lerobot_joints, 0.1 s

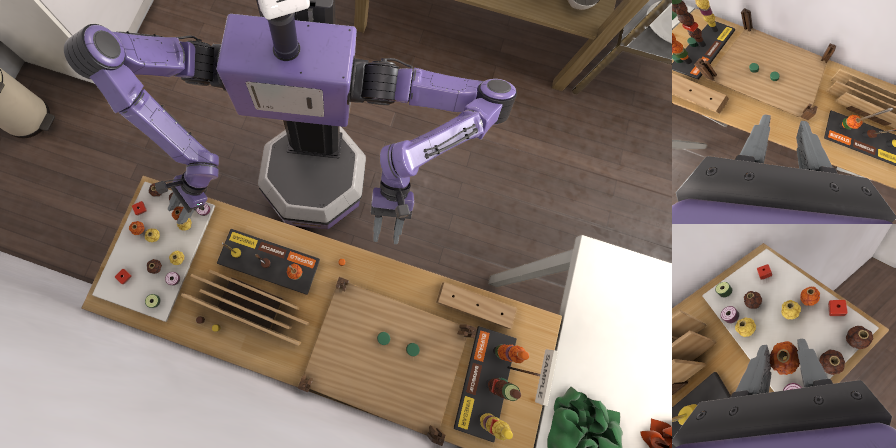R joints 155 27 21 137 -83 -74 -24, 446 -286 100, 47 -48 -74, -71 -70 0, 38. L joints 152 85 53 135 52 92 23, 473 301 249, 67 0 -74, 0 -100 0, 39. Torso joints 699. Base. Camera 701 207 1303, -23 -3 -97, -12 99 0
{"right_j1.pos": 154.6, "right_j2.pos": 26.8, "right_j3.pos": 21.1, "right_j4.pos": 137.4, "right_j5.pos": -82.8, "right_j6.pos": -73.9, "right_j7.pos": -24.1, "right_grip.pos": 41, "left_j1.pos": 152.2, "left_j2.pos": 84.9, "left_j3.pos": 53.3, "left_j4.pos": 134.6, "left_j5.pos": 52.0, "left_j6.pos": 91.9, "left_j7.pos": 23.2, "left_grip.pos": 41, "t1.pos": 698.7, "forward.pos": 0.0, "left.pos": 0.0, "turn_left.pos": 0.0}

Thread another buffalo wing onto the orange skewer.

{"right_j1.pos": 154.7, "right_j2.pos": 21.2, "right_j3.pos": 32.6, "right_j4.pos": 135.5, "right_j5.pos": -73.7, "right_j6.pos": -74.8, "right_j7.pos": -27.1, "right_grip.pos": 36, "left_j1.pos": 152.2, "left_j2.pos": 85.0, "left_j3.pos": 53.2, "left_j4.pos": 134.7, "left_j5.pos": 51.9, "left_j6.pos": 91.8, "left_j7.pos": 23.2, "left_grip.pos": 41, "t1.pos": 699.6, "forward.pos": 0.0, "left.pos": 0.0, "turn_left.pos": 0.0}
